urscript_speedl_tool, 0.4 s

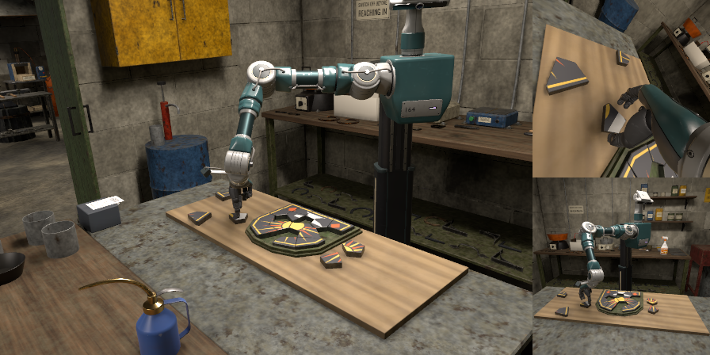R -131 574 1376, 0 100 0, -7 0 100, 61, tips 15 9 125, 24 84 126, 6 85 125, -10 40 66, -21 39 59. Base. Camera 636, -2 32 95, 100 6 0

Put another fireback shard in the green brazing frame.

speedl(in_tool([0.000, -0.002, 0.033, 0.00, 0.00, 0.00]), a=5)
rq_move(82)
set_thumb([0.000, -0.006, 0.000])
set_index([0.000, 0.007, 0.000])
set_middle([0.000, 0.003, 0.000])
set_ring([0.000, 0.000, 0.000])
set_little([0.000, 0.000, 0.000])
set_base([0.000, 0.000, 0.000])
